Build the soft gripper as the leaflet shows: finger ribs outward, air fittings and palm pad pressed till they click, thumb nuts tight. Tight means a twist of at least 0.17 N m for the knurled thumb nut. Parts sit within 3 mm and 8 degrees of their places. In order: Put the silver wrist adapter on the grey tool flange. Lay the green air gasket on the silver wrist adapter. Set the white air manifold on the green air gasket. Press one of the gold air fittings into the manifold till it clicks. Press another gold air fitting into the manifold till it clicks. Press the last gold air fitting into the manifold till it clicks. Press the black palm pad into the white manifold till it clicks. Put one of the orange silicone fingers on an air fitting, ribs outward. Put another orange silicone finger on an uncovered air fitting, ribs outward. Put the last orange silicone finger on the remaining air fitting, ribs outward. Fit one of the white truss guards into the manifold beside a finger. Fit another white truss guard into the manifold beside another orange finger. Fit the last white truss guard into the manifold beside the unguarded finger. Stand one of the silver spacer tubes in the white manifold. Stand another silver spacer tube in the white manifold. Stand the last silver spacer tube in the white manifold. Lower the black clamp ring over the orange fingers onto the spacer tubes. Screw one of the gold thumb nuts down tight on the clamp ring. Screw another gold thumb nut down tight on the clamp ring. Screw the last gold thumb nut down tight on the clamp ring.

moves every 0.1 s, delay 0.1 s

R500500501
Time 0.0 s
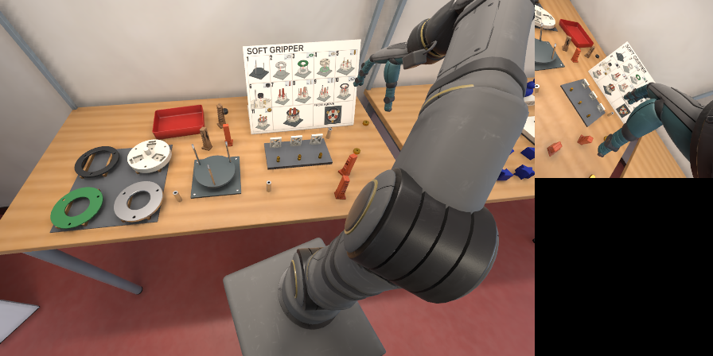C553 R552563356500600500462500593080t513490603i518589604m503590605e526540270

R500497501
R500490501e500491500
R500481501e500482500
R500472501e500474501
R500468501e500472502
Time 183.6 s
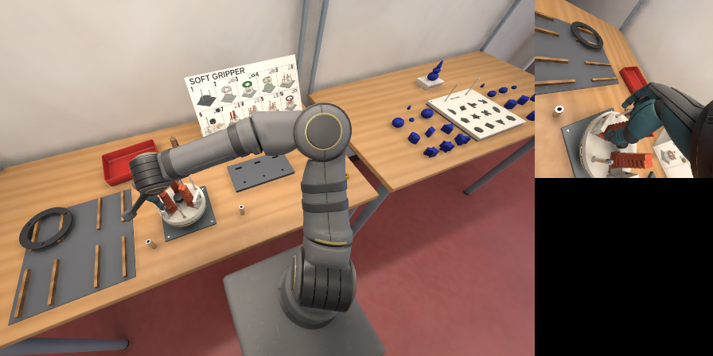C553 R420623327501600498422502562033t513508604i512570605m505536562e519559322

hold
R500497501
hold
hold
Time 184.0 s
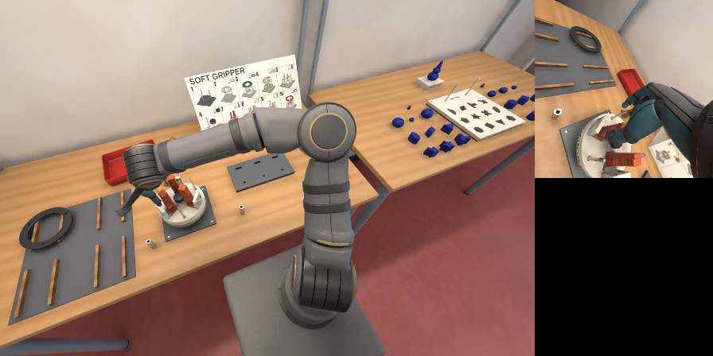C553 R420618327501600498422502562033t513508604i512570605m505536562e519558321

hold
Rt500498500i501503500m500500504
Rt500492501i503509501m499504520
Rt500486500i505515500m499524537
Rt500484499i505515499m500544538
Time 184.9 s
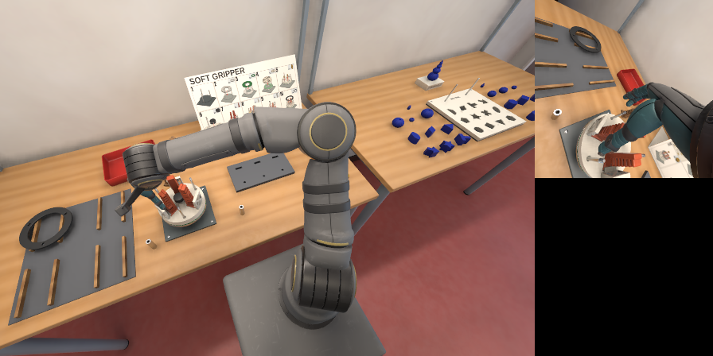C553 R420618327502600498422502562080t512490603i519589604m505585606e519558321

hold
R496511491500496501500t500509501i500495501m500494500
R491523482500491501500t500515501i500489501m500488500e489507506
R486535472501487501500t500515501i500488501m500487500e483510508
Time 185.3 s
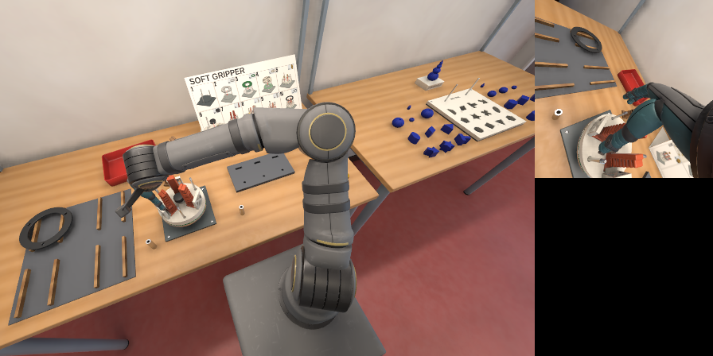C553 R420620325501600498421502561079t513494604i520586605m505586605e519558321

R484540468501486501500t500511500i501488500m500488500
R484540467501486501500t500511500i501489500m500488500
R485538469501486501500t500513500i500489500m500488500
R487534473500487501500t500511500i500489500m500488500
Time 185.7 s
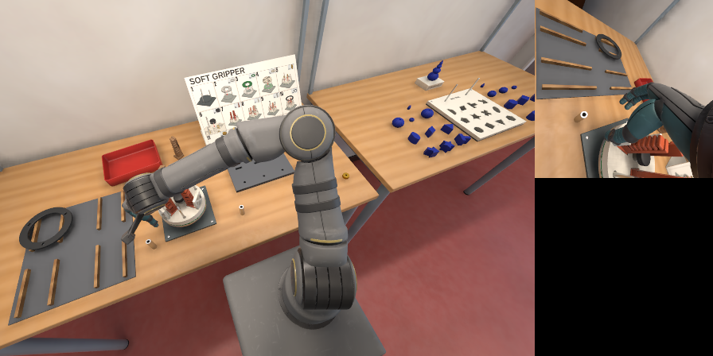C553 R414634314501600500411501546044t513512605i520569606m505568605e511562323

R490529477500489501500t500504500i500493500m500495500
R493519484t500503500i500495500m500495500
Rt500503499
R499503497500499500500t501516496i499492498m500492498
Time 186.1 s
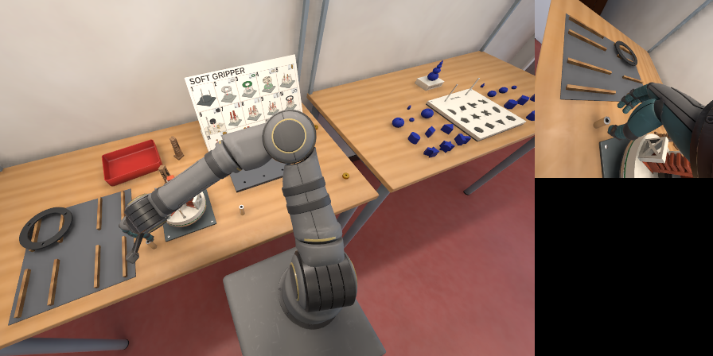C553 R411641308500600500407500538031t513518605i520562606m505561605e506564324

Rt500502500i500498500m500499500
Rt501511498i499493499m500494499
Rt500493502i500502501m500503501
hold
hold
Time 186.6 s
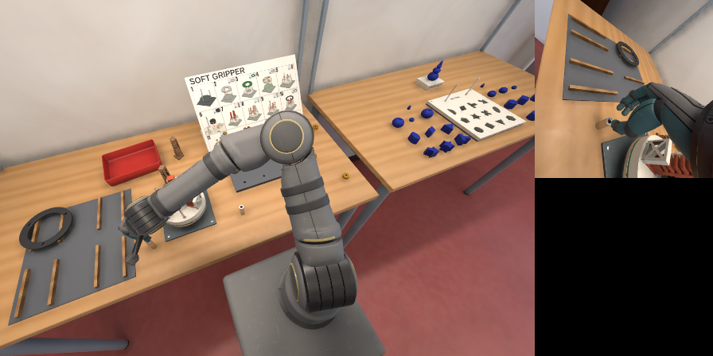C553 R411642308500600500407500538017t513527603i519556605m505556604e505565324

R501507501
R501515502e496508505
R501521502
R501521501
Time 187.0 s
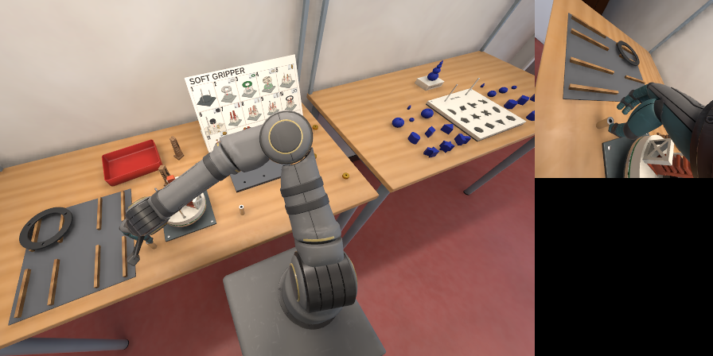C553 R411643308500600500407500538027t513519605i520559606m505560605e505565324

R501518501
R501514500
R501509500
hold
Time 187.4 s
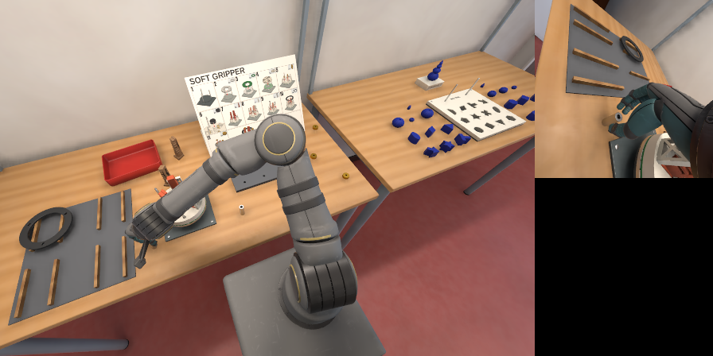C553 R411650309500600500407500538028t513519605i520559606m505560605e503568326

R500501501
hold
hold
hold
Rt500507500i500494500m500495500
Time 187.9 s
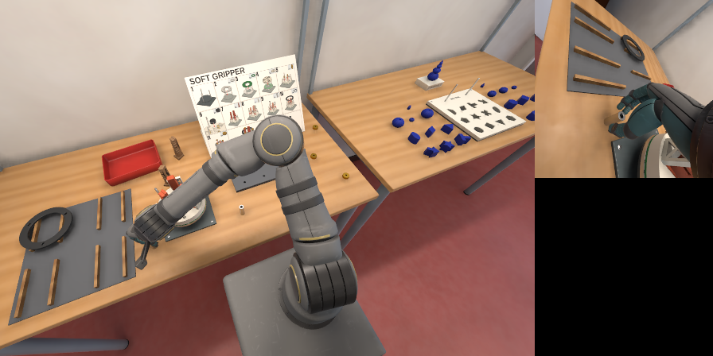C553 R411651308500600500407500538028t513519605i520559606m505560605e502569326

hold
Rt500507500i500494500m500495500
Rt500506500i500494500m500495500
Rt500505500i500494500m500495500
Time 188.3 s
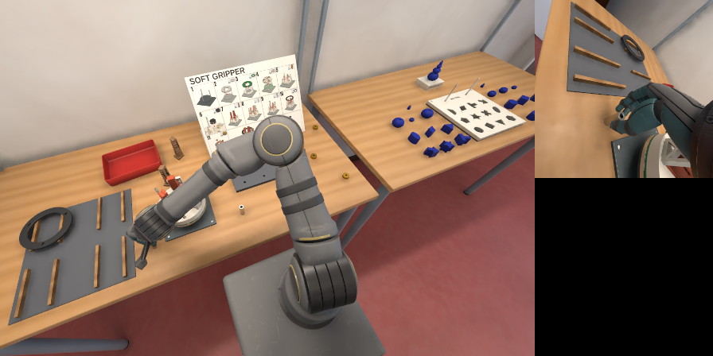C553 R411651308500600500407500538015t513526605i520553606m505555605e502569326

Rt500505500i500494500m500495500
Rt500501499i500498499m500495500
Rt500503499i500497499m500499500
Rt500508498i500496499m500499499
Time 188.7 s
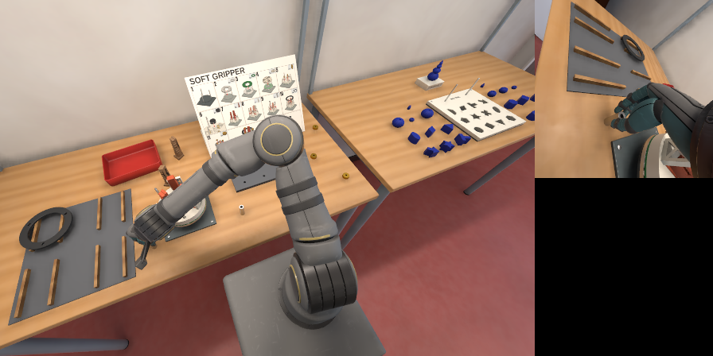C553 R411651308500600500407500538010t513527605i520550606m505550606e502569326

Rt501513496i499494498m500497498
Rt501511497i499495498
Rt501509497
hold
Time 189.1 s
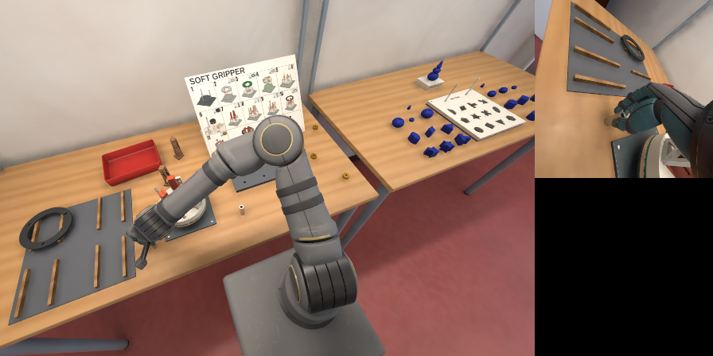C553 R411651309500600500407500538008t513530605i520549606m506551605e502569326

hold
Rt501509497i499495499m499495498
hold
R501494500t502510497i499494498
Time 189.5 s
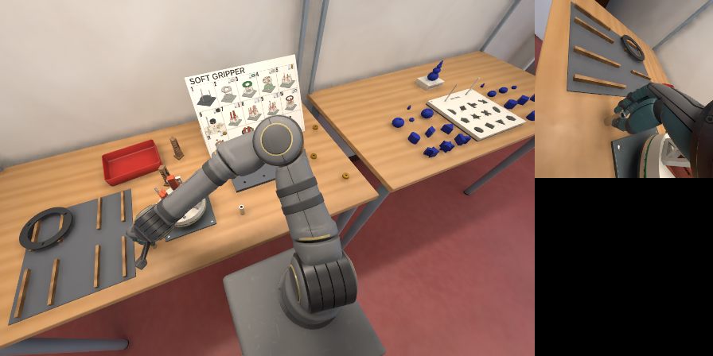C553 R411651309500600500407500538008t513530604i521549606m505551605e502569326

R501483500
R502469503
R504456506e520484494
R508448511500501500500i498494498e526483494
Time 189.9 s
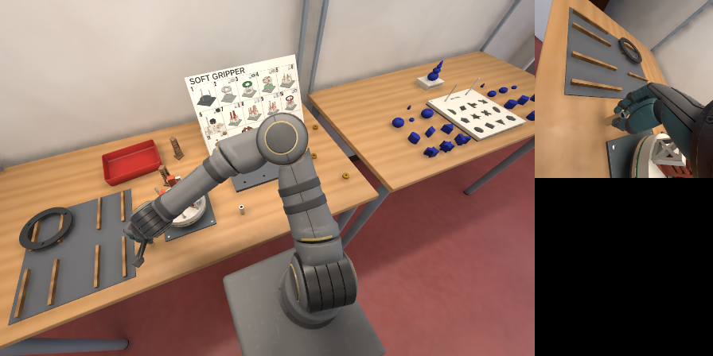C553 R411645309500600500407500538007t513530604i521549605m505550605e504567325

R511444515500503500500t502511497e529484494
R515443520500504500500m500495497e532486495
R517442524500505500500i498493498e532490496
R519443528500505500500e532493497
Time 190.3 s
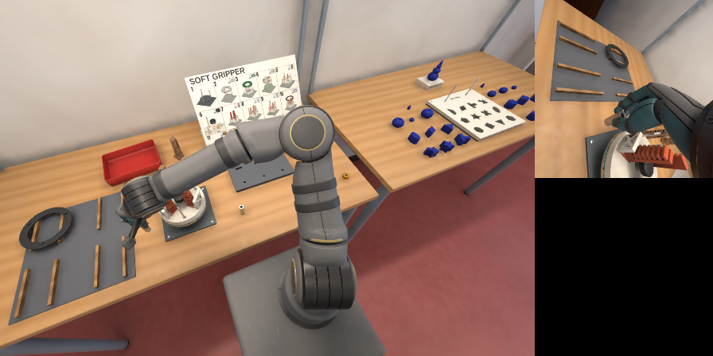C553 R415628314500600500409500540007t513530605i520549606m505550605e513561323

R521444532500506500500t501512496e531496497
R525449536500507500500e530498498
R528454541500508500500e530501499
R532468547500509500500
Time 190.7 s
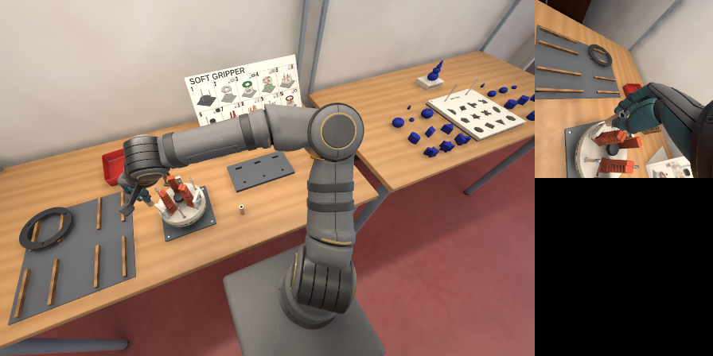C553 R421610324500600500411500547007t513530605i520549606m505550604e523560322

R534485551500510499500
R535504552500510499500
R533519549500509499500
R528529541500508500500e521512504
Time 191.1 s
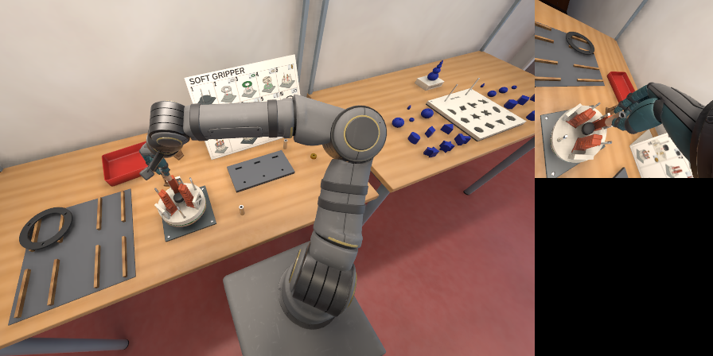C553 R432606340500600500417500556007t513530605i520549606m505550604e533561322

R520533529500506500500e515511505
R512527518
R507517509
hold
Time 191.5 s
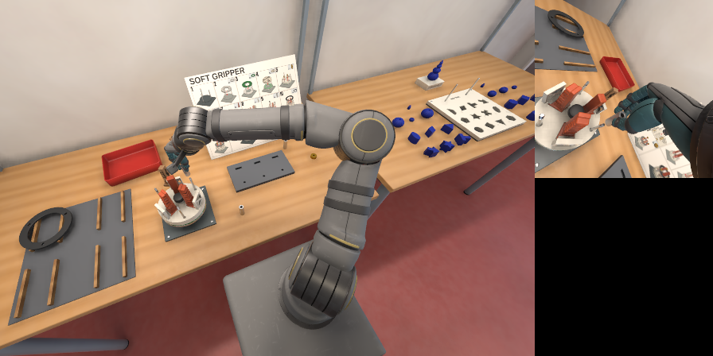C553 R438615349500600500421500561007t513530605i520549606m505550604e538564323

hold
R500500500
R500500500
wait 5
Rm500496499
hold
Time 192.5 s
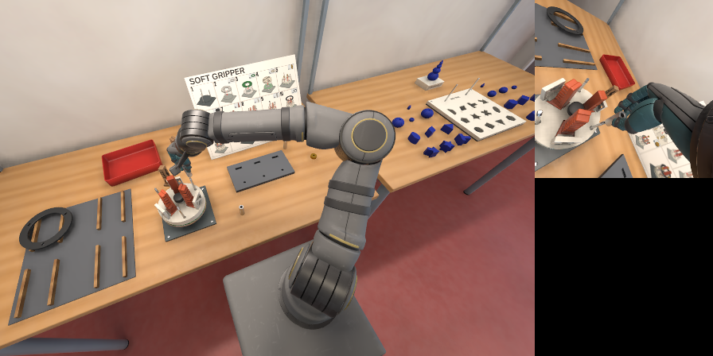C553 R439616349500600500421500561007t513530605i520549606m505550604e539565324

hold
R501503500498500503500
R501506500496500505500
R501509501
